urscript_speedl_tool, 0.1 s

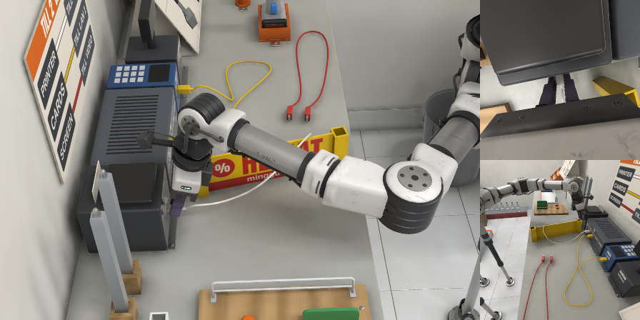R -169 990 933, -30 95 -1, -1 0 100, 16. Base. Camera 1049, -3 69 73, 100 5 0

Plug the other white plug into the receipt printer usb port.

speedl(in_tool([0.000, 0.000, 0.000, 0.00, 0.00, 0.00]), a=5)
rq_move(184)
set_base([0.000, 0.000, 0.00])
